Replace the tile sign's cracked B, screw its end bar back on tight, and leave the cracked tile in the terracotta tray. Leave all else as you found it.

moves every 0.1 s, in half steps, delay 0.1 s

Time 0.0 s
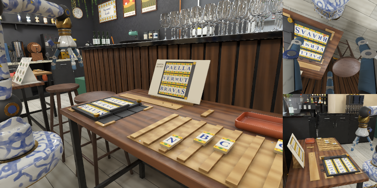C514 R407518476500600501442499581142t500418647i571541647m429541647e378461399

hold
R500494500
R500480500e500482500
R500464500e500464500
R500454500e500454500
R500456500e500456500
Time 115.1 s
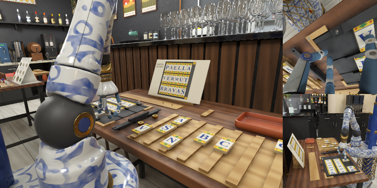C514 R465570428508599493525504597069t500485647i584549639m487508647e477459367

R551504449
R538504461
R525500473
R513488488
R503476497
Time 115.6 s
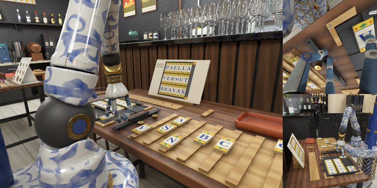C514 R475569419508599493525505597069t500485647i584549639m487508647e478456360

R488478510
R479488519
R484496515
hold
hold
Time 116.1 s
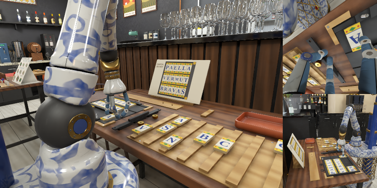C514 R473566421509599491524506597063t500485647i577544644m487508647e477456361

hold
R496500508502494499500t500488500i492496503m491505496
R490502514504488499500t500476494i487493502m483510489
R485504519507482496500t500479494i486492502
R484504522509478495500i490494500m487508497
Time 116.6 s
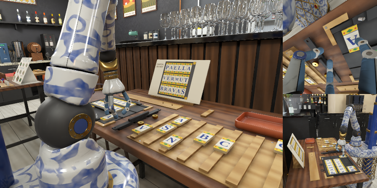C514 R471566423511599493519504598074t500468644i566538647m477513640e477456361

R482504522509476495500t500499495i490495500m495503498
R482504522510476497500t500503495i491495500
R481504520510476497500i490495500
R482502522510476497500i491494499
R482502522509476495500i491494500
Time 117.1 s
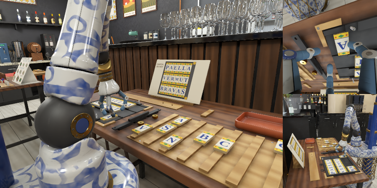C514 R467567429515599504498496600070t500465637i551530647m470518636e475457363

R482504522509478495500i490494500
R482504522510478497500t500499501i489494497
R482504522510478497500t500496505i490494494
R485502519508480498500i492495492
R488502514505484496500t500509499i486492498m511493495
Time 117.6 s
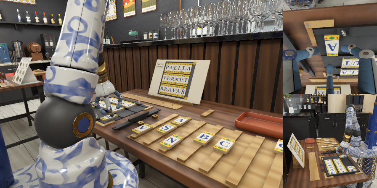C514 R462568436516597516476488596059t500461640i534519641m470518636e474457365

R494500508t500501498i499500498m499500500
R499500503502496499500t500504496i497499498m502499499
Rt500498498i502502496m495503503
Rm497502501
hold
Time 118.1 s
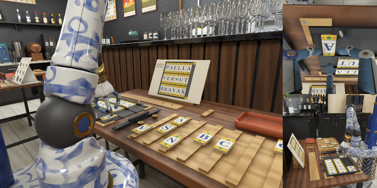C514 R461568437516597518471487595051t500466637i529517637m472516636e474457365

Ri501500499
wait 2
R501512497
R502522493
R501526496
R501520497
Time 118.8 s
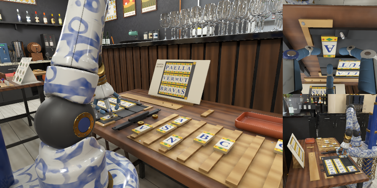C514 R461571436516597518471487595053t500465637i530517636m470517636e474458366

R500512500
hold
hold
R500502500500502500500t500502498i498499497m502499497
Rt500505497i496498497m504498497
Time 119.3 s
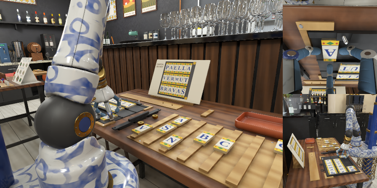C514 R461573436517597518472487595053t500466636i530517636m470517636e474459368

R500502500i496498497m504498497
R500502500t500503498i496498499m504498499
R500502500m505497500
Ri495497500
Rt500497501i500499500m504497500
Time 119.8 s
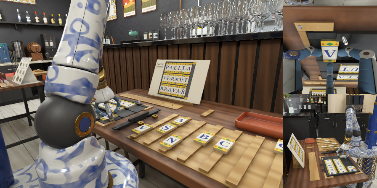C514 R461574436517597518472487595040t500470633i524514633m477513633e474459368

Rm505497500
Rm505497500
Rm505497500
Rm505497500
Rm505497500
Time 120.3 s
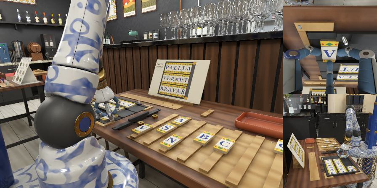C514 R461574436517597518472487595037t500467634i525514633m484509633e474459368

Rm505497500
Rm505497499
Rm505497499
Rm505498500
Rm504498500
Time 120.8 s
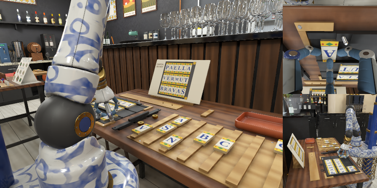C514 R461574436517597518472487595032t500467634i525514633m490505632e474459368

Rm504498500
Rm504498500
Rt500501499i498500499m501500500
Rt500503498i495498498m502499498
Rt500505497i493496496m504497496
Ri494496497
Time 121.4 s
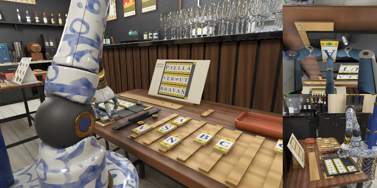C514 R461574436517597518472487595026t500469633i523514632m495503631e474459368

Rt500504499
hold
Rm501500500
Rt500504498i495495497
hold
R502498499
R503490495m501499499
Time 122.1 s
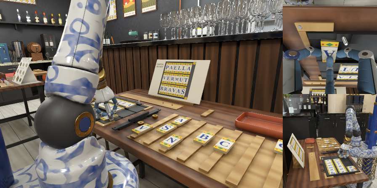C514 R461574436517597518472487595023t500470632i522514632m499501628e474459368

R504478492i494494497
R515464489
R529458487
R556470479500498500500
R581488471
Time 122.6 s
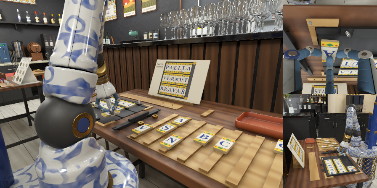C514 R464568434517597518472487595021t500469632i521514632m499500628e473456362

R596496464498498501500
R598500464498498501500
R595500462t500505497i497493497
R598500464500498500500e518496469
R597500462
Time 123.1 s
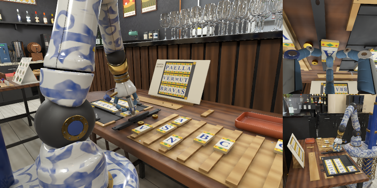C514 R488566426516597518470487595021t500469632i520514632m499500628e475453351

R596500464499498498500
R588504467499496498500
R577512470
R549520481
R521526494
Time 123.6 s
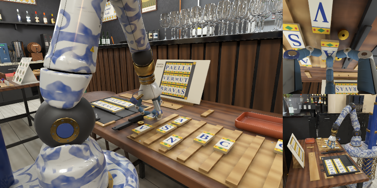C514 R513568416515597519468487594022t500469632i521514632m499500628e483454346

R506522498
R502516499t500505498i497492497
hold
hold
hold
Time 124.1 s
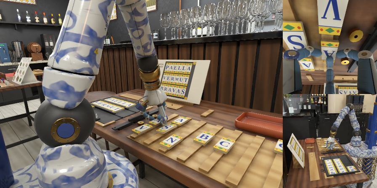C514 R515572416516597519468487594022t500469632i521514632m499500628e485455348

Rt500503499i498496498
R500498500t500499500i499500500
R500492500t500499501i501500500m499501500
R498488501t500498503i502501500m498501500
R500490500i503501500m497502500
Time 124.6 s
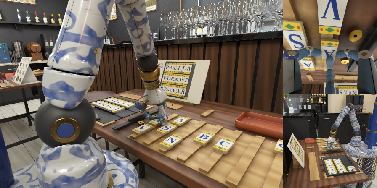C514 R515571416516597519468487594023t500468633i521514632m499500627e485455348

R500496500t500493509i507503503m487507503
Rt500490511i510504507m479512504
Rt500493509i507503506m476514508
Rt500498502i504502503m481511508
R500492500t500499497i500500498m490506504
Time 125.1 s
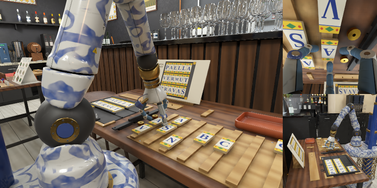C514 R514570416516597519468487594053t500459645i531518638m477513634e484454347

R498474501t500498499i504502505m491506508
R482462501t500492502i509505509m489507510
R450466501t500486503i513507508m486508508
R420478504t500481502i514508504m486508504
R405490504t500487501m490506501
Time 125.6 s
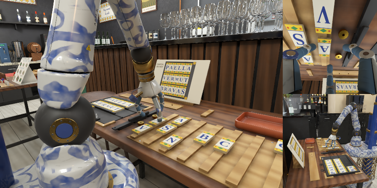C514 R507563416516597519468487594084t500448646i542524646m458524646e477452344

R399498506t500495500
R395500507t500502500
R400500514499502503500t500504500
R403500526497506503500
R412500542495514504500t500501500
